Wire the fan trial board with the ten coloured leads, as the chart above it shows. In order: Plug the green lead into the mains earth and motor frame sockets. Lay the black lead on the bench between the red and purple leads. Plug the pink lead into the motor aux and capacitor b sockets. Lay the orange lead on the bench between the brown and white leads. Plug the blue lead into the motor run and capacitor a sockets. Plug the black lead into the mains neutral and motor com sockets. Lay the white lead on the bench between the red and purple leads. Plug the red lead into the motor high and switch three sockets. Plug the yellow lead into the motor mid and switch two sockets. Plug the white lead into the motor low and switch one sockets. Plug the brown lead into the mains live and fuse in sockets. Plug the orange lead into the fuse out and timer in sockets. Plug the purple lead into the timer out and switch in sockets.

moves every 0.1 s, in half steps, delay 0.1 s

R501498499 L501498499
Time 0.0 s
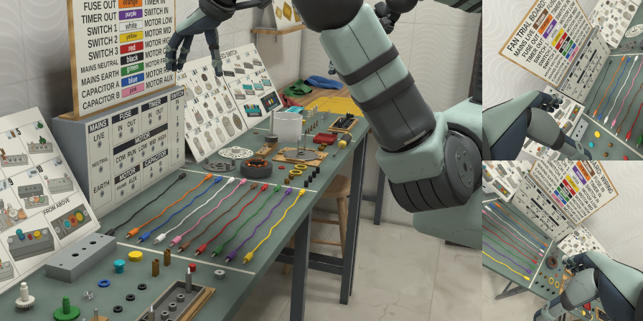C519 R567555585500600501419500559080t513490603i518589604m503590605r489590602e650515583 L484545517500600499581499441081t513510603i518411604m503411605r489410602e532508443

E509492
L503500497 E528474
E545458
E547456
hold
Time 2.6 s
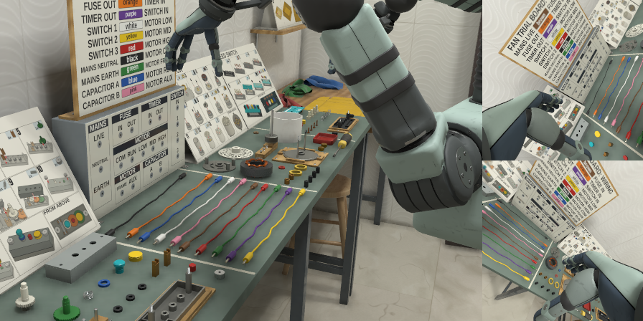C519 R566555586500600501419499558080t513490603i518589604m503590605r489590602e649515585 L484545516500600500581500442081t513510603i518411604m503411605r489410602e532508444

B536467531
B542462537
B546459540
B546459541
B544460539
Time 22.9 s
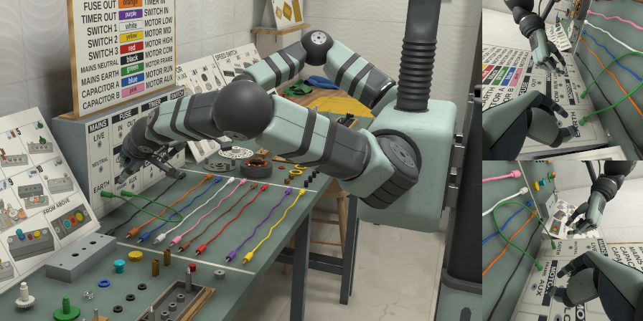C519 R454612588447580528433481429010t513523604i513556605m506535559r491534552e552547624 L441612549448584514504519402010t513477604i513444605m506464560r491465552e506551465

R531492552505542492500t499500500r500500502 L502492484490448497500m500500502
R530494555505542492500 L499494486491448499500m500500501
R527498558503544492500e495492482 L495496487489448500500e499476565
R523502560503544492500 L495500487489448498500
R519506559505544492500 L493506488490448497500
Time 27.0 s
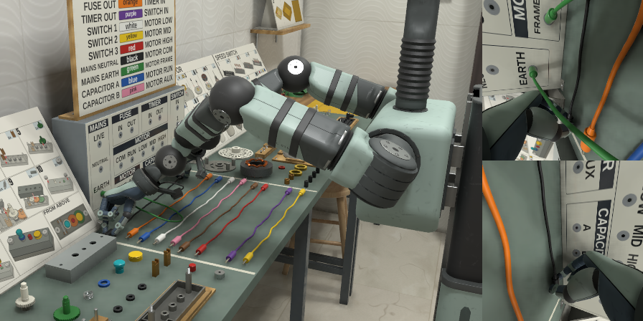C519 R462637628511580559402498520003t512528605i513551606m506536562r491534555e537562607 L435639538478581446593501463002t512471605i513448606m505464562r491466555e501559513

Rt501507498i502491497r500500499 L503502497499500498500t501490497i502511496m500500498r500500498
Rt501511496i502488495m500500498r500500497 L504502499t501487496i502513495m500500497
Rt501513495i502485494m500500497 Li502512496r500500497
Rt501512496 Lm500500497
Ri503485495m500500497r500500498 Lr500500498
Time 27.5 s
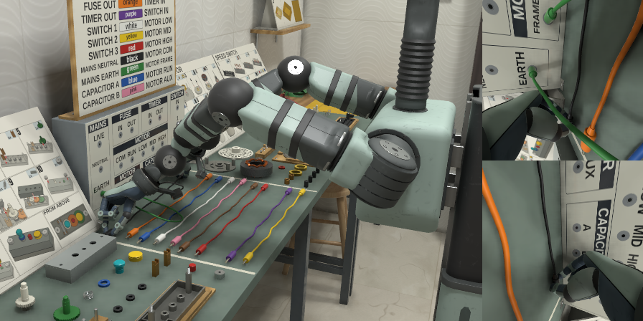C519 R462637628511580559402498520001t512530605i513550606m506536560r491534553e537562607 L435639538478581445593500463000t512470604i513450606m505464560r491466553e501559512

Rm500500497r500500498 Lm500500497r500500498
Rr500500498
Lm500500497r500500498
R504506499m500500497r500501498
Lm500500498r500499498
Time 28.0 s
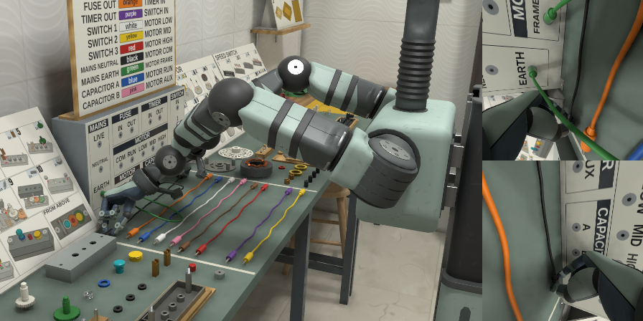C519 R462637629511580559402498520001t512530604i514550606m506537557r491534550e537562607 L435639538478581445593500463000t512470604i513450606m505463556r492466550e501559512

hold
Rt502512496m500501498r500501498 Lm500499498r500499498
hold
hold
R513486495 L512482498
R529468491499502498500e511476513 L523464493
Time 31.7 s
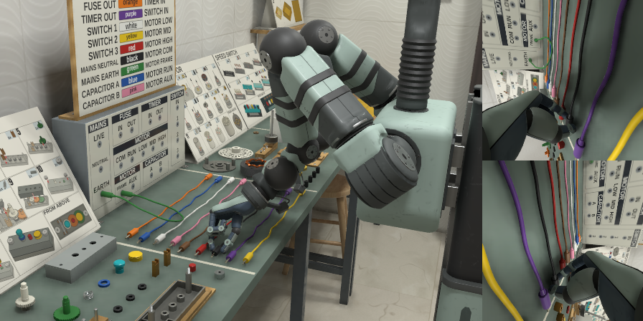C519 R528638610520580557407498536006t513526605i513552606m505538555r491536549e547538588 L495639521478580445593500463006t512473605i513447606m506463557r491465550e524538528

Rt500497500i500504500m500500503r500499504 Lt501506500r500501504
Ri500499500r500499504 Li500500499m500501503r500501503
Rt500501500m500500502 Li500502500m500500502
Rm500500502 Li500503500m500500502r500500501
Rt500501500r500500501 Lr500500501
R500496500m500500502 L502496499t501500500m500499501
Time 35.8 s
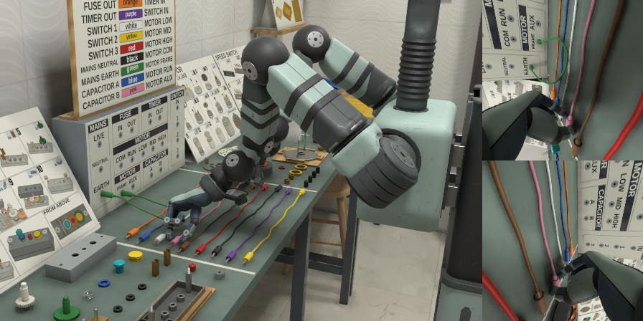C519 R504638621520580557407498536007t512526605i513554606m505537562r491534555e545542600 L472639531477581445593501463007t512474604i512446606m506463562r492466555e515541521

Rt501505500i501493500 Lt500496500i501509499
R504504499t501506500i501492500 Lt501500500i501507499
Rt501504499i501493498 Lt501496498i502508497
R504504499t501508497i502489496m500500498r500500498 Lt501491497i502512495m500500498r500500498
Rt502512495i503485494m500500497 Lt501488496i502514495m500500497
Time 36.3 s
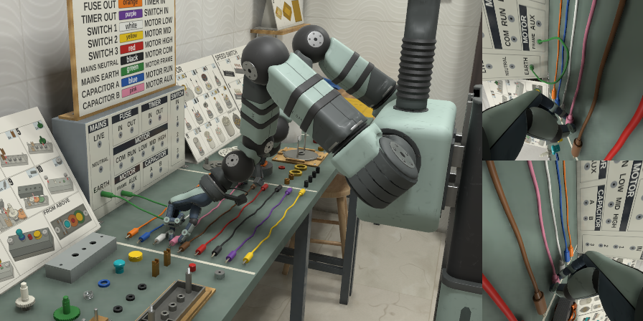C519 R504638621519580557407497536001t512530605i513551607m505537562r491534555e545542599 L472639531477581445593501463003t512472605i513450607m506463562r492466555e515541521

Rr500500497 Lr500500497
Rt502513496i503485495m500500497 Lm500500497
Rt501512496m500500497r500500498 Lm500500497r500500498
Rr500500498 Lr500500498
hold
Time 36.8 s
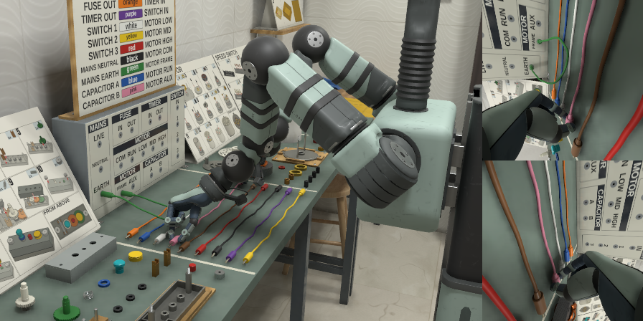C519 R504638621519580557407497536000t512531604i514551606m505537558r491534552e545542599 L472639531477581445593501463001t512470604i513451606m506463558r492466552e515541521

Rm500500497r500500498 Lm500500497r500500498
hold
Rr500501498 Lr500499498
Rt502511496m500500498r500501498 Lm500500498r500499498
hold
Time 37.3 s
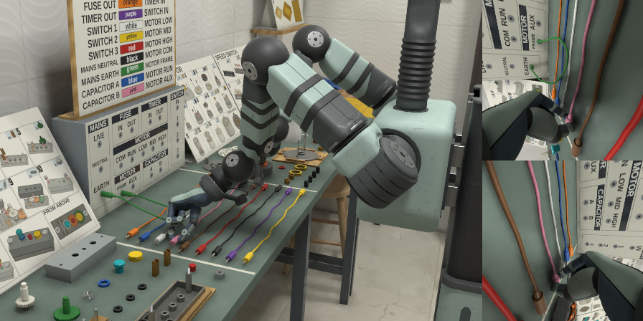C519 R504638621519580557407497536000t512531604i514551606m506537555r491535549e545542599 L472639531477580445593501463001t512470604i513451606m506463554r492466549e515541521

hold
R503482497497490499500m500501499r500501499 L504480500502510499500m500499499r500499499
R500458496496480501500 L504452505504520499500
R494434496496466506500t502510497i501487495 L500426517507534502500t501491497i502511496
R487424494494454507500t502507498i500491497 L499418530507546502500t501495498i502508497
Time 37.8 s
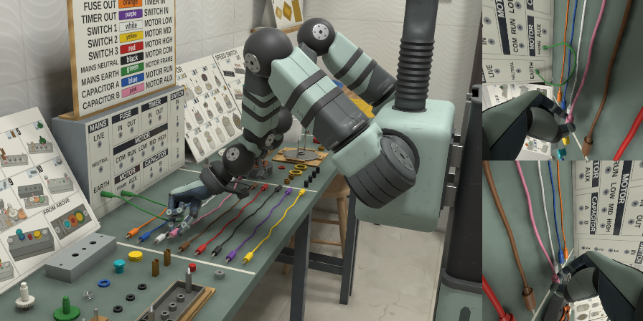C519 R504632621513581558404497526001t512530604i515550606m506538553r491536547e549538602 L472633532472582449589501453002t512471604i513451606m506462553r491464547e517537517

R476432492494448507500t502506499i500492498m500499501r500500501 L495428543509552501500t501495499i501506498m500501502r500500501e509462402
R467446493495446508500t502508498m500499502 L491444553510554503500i501506498e495484403
R459460494495448508500t501509498i501490497 L485458561510552503500t501492498i501507498e485502416
R457470495495448508500t501511497i501489496 L483468567509552501500t501490497i501508497
R455476496495448508500t501511496i502488495m500500499 L484474569510552503500t501489497i501509497m500499499
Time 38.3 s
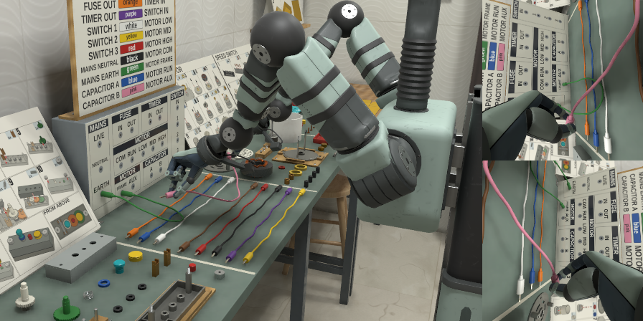C519 R494617619481583552403491480001t513529605i513550606m506537554r491536548e568529621 L468617547452584475557508418002t512472604i514451606m506463554r491464548e519528494

R454480497495448508500t501513496i502488496m500501499r500500499 L482482569510554503500i501511496r500500499
R452488497495448508500t501514495i502487495e524554572 L479490568510554503500t502488496i502512496
R450496498495446508500m500500499e508558559 L475498568510552503500
R447506501497446508500m500500499e490558545 L471510569509552501500m500500499
R444518505497448508500 L467524569509554501500
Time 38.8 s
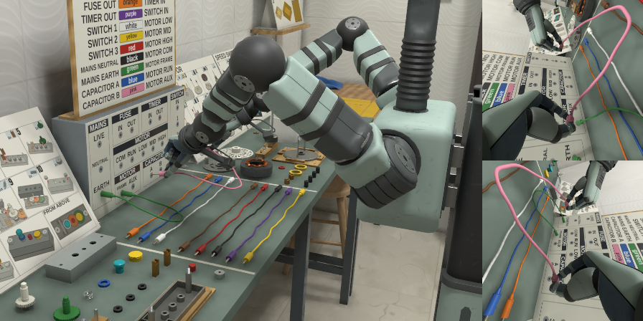C519 R480614618454583533424483437001t513530605i513549606m506538553r491536547e577540641 L462614567446584507512516402002t512471604i513451606m506462553r491464547e511537483

R436540508495448508500 L460546567510554503500
R433558511495448508500 L454566563510552503500
R442562512496458506500 L458570551507542502500
R457554510498470505500 L467560536505532502500
R474536506498480505500 L480540521504520500500
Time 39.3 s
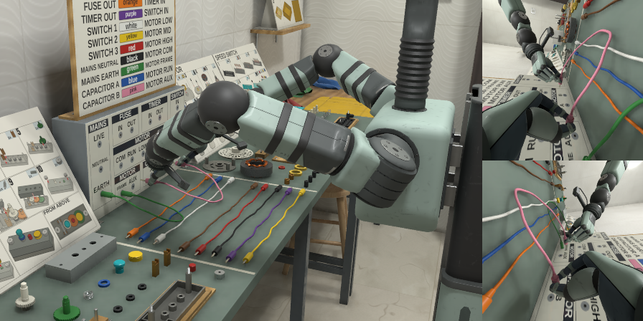C519 R463627620441581507459477412001t513530605i513549606m506538553r491536547e564558645 L451628585455582536470523408002t513471604i513451606m506462553r491464547e498557492

R488522502499488503500 L490526508503512501500
R496510501t502511496i502488496 L498512501t502491497i502511496
Rt501508498i501491498 Lt501494499i501507498
Rt501507498i501493498m500500501r500500501 Lt501495499i500506498m500501501r500500501
Rm500499502r500499502 Lm500501502r500500502
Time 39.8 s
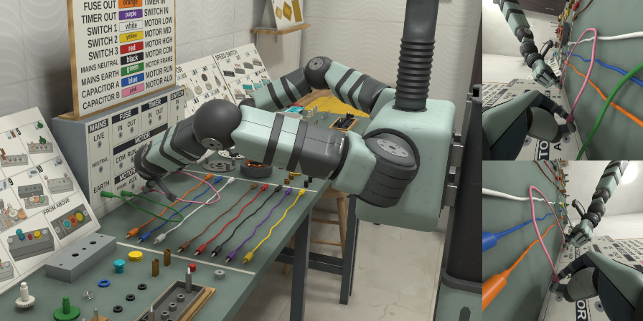C519 R460631621440580501466476409001t513530605i513550606m506538553r491536547e558567644 L448633587457581540462525411003t513472605i514451606m506462553r491464547e495566496

Rm500499503 Lt501494498m499501503
R501498497 L500498500501498502500
R497498499501502502500 L500498500504496505500
R496498500 L500500500505494509500
R494500500501504502500 L497500499504492511500
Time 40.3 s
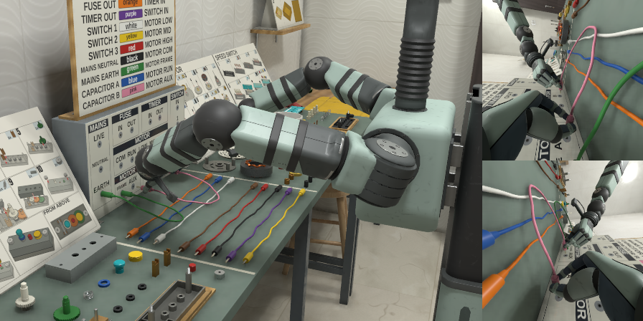C519 R459631621439579502466476409001t513529605i513550606m506537556r491535549e558567644 L448633587454579541463525410002t513472604i513451606m505463556r491464549e495566496

R494500502 L496498500504494509500
R494498502501502502500 L494498502
R494498502 L494500502
R494498502 L494498502
R496498501 L496498501
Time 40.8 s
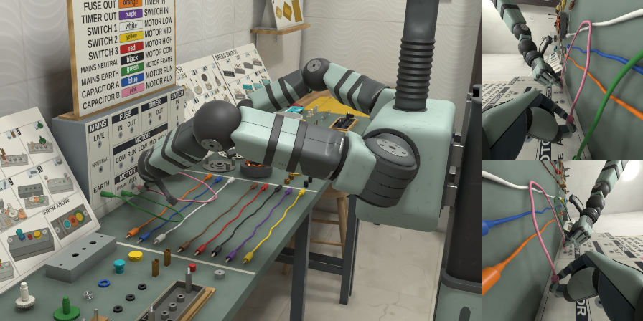C519 R457631622438579503464476410001t513529605i513550606m506537556r491535549e557568643 L446633588449576541465525410002t513472604i513451606m505463556r491464549e495567496

hold
hold
hold
R500498500t501509497i502490497r500500501 L501500497t501492498i501507498r500501501
R498498501t501512496i502488496m500500499r500501500 L499500498501500502500t501490497i502510497m500499499r500500499
R496498501m500501498r500501499 L497500499t501489497m500499498
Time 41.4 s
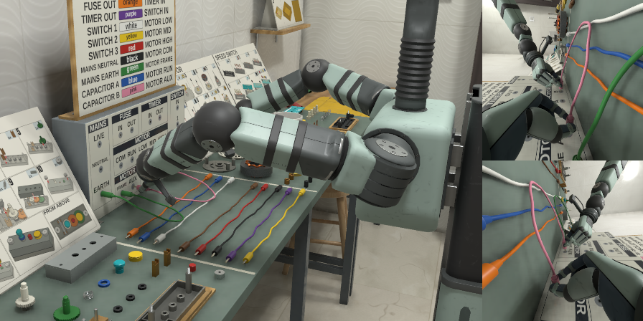C519 R456631622438579503464476410001t513530605i513550606m506537556r491535549e557569643 L445633588449576541465525410002t513472604i513451606m505463556r491464549e495567497

R496500501r500501498 L496498500r500499498
R494500502t501513496i502486495m500501498 L494498500
R494500502t501515495i502484494 L494498500t501489496i501512496m500500499
R493498503t501517494i503482493r500500499 L494498500t501487495i502514495r500500499
R493498505t502519493i504481492 L493498503t501485494i502516493
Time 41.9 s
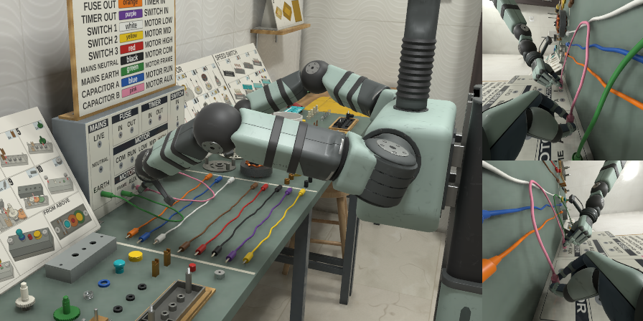C519 R455631622438579503465476410001t513530605i513549606m506538553r491536548e556570642 L444633588449576541465525410002t513471604i514451606m505462554r491464548e495568497

R493498505t502521492i504479491 L492500501t501483493i503518492
R494500502t502523490i504477489 L492500501501498502500t501481492i503520491
Lt502478491i504521491
hold
Rt502522491
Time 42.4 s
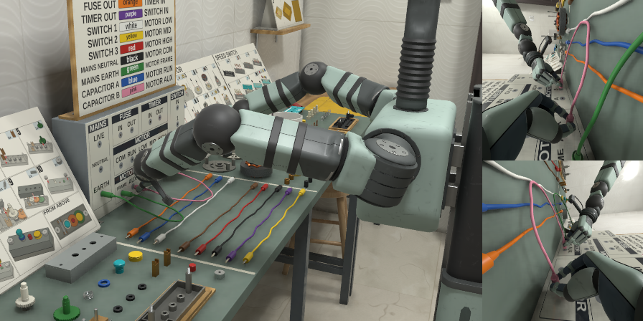C519 R454631623438579503465476410000t513531605i515549606m506538553r491536547e555570642 L443633589448575541465525410001t513470604i515452606m505462553r491464547e495569498

Lt502479491
Rt502526488i503474487 Lt503476489i505525488
R499498503t504531484i505469482 L493498498t504471485i506530483
Rt504532483i505468481 L489498498t504470485
L484498498i507531482
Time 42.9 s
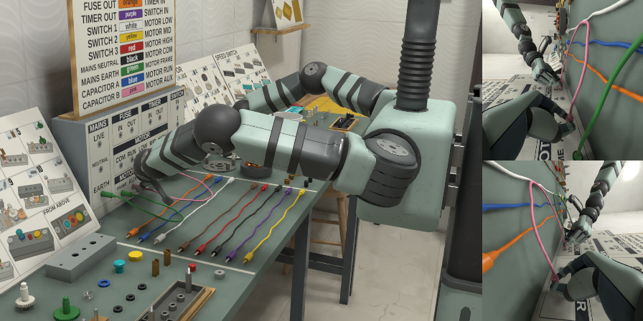C519 R454631623438579503464476410000t513531605i514549606m506538553r491536547e555570642 L443633589449575541465525410000t513470604i513451606m505462553r491464547e495569498

L482498498
L480498499
R497500503 L478498500
L477498500
L478500500
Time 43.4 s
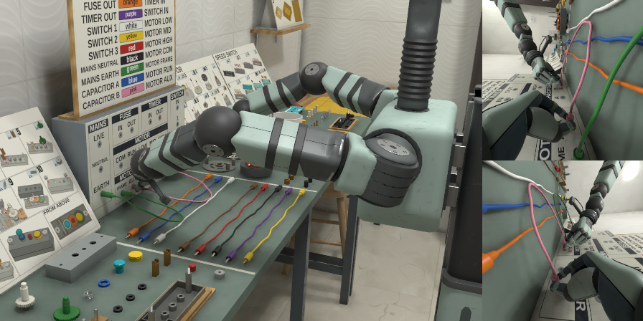C519 R454631623438579503465476410000t513531604i514549606m506538553r491536547e555571642 L442633589449576542464526410000t515469604i514451606m505462553r491464547e495570499

L481498496
R493500505
R492500507 L486500497t500471485
R488498509 L490500497
R483498511 L494500500
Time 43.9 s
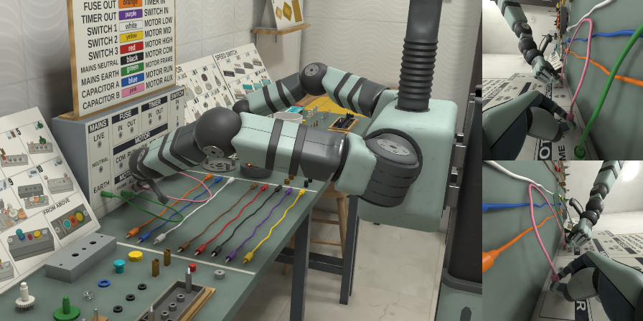C519 R454631623438579503465476410000t513531604i514549606m506538553r491536547e554571642 L441633589449576542464526410000t515469604i514451606m505462553r491464547e495571500

R482500514 L496500501
R482500514503502501500
R484500513 L496500500
hold
R488500513
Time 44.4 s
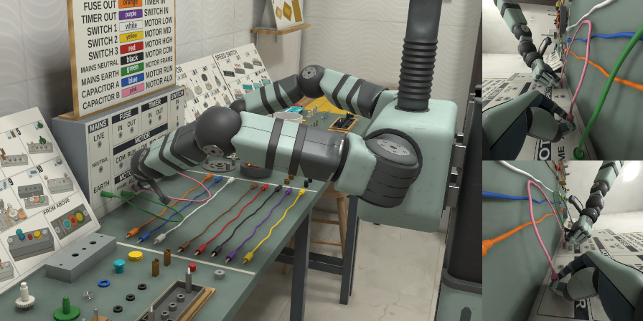C519 R452631623439579503465476409000t515531604i514549606m506538553r491536547e553573640 L442633589449575541465525410000t514469604i513451606m505462553r491464547e495570500

hold
hold
R499500509t500517494i502482493 L496500500t500484494i503517493
R507500506t499500500i500499500 L497500499t500499500i500501500
R506500504t500499500i501500500 Lt500501500i500499500
R506496504t501499500i501500500 L501496497
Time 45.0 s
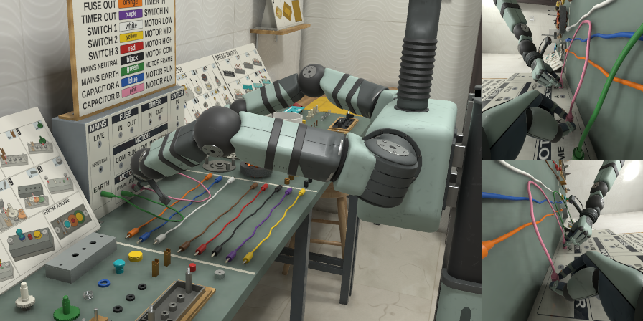C519 R453631623439579503465477409001t515531605i513551606m506538553r491536547e553572641 L442633589449575541465526410001t514470604i513450606m505462553r491464547e495570499

R513478499500504500500t501499500i501499499 L510478494500498500500t500501499i500500499e503484486
R528456494500506500500t500498500i500499499 L524454484500494500500t500501500e507460474
R548430486501516497500t500495500i500502499 L541426467497484499500t500505500i499496500e519424456
R563418480502528495500t499493500i499505500m500499504r500499504e563410512 L552412452495472498500t499506500i499494500m500501504r500501504e534404448
R560430483504540494500t498494500i499504500m500498506e559420503 L545424444494460496500t499505500r500502505e538412455
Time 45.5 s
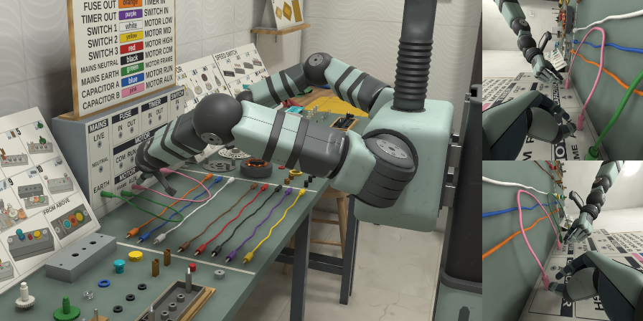C519 R458623623440579507459477412004t515529605i514552606m506538553r491536547e560561643 L445625586447576537471525408004t514472604i513449606m505462553r491464547e497560493

R548456490503548492500m500498506r500499504 L529452442493452494500m500501507r500502506e537432473
R533476498505550492500m500500505r500499504 L512472448493450492500r500501505e533446491
R526486501505550492500t499500500m499501504r500499504 L504482449491450493500m500500504e530456506
R523490504505550492500t499500500m500500502r500499504 L502488450491450493500i500501500r500500502
R523490504503552492500m500500502 L502490450492448495500m500500502
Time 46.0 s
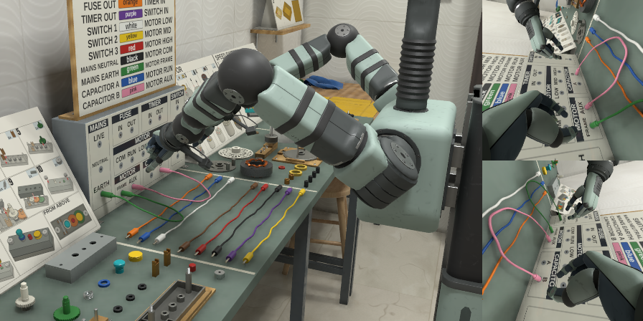C519 R470612622453582534425483437011t513523605i513556606m506536561r492534553e571543641 L452612570441580508513519403011t513477604i512443606m505464560r492466554e507541486

R521494505503552492500m500500501 L500492451492448495500r500500501
R517498506505550492500 L496496452492448495500
R516502507505552492500 L495502453492448495500
R516504509505552492500 L494504451492448495500
R516510509505552492500 L494510451492448495500
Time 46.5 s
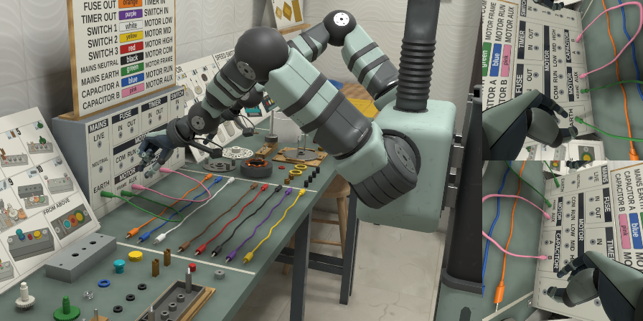C519 R476611625480583553403490478011t513523605i513556606m505536562r492534556e564535625 L451611556449582475557510419011t513477604i512444606m505464562r492466555e513534495

R515518511505552492500 L492520452492448495500
R511536513503550492500 L488542453493450494500
R509556512503548492500 L487564456493452494500
R505566509504536494500 L488572470494464496500e469558548
R504562505503522497500 L493566481495478498500
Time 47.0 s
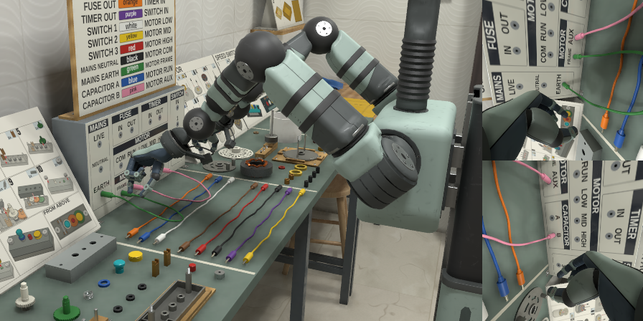C519 R480619628512581557403497524011t513523605i513556606m505536562r492534556e550540609 L449620542472582450588502453011t513477604i512444606m505464562r492466556e512539510

R505546502502512499500 L500550489497490499500
R505528502500504500500e482530503 L503530497
R504514500 L504514499
hold
hold
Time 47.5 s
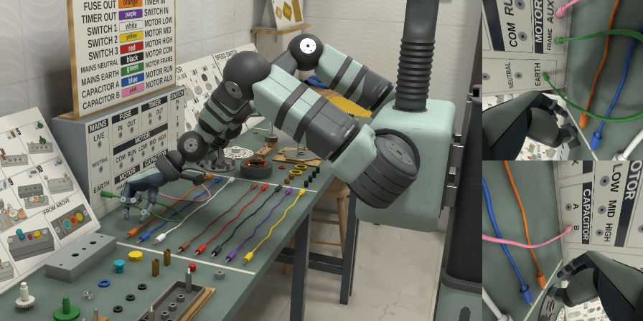C519 R480630629519580556406498535011t513523605i513556606m505536562r492534556e543548607 L448632540478581446593500462011t513477604i512444606m505464562r492466556e508547515

hold
L502498499
R502500499 L502500499
R504512499 L502514499500498500500
R505526496 L502528499
R503530497 L502530499
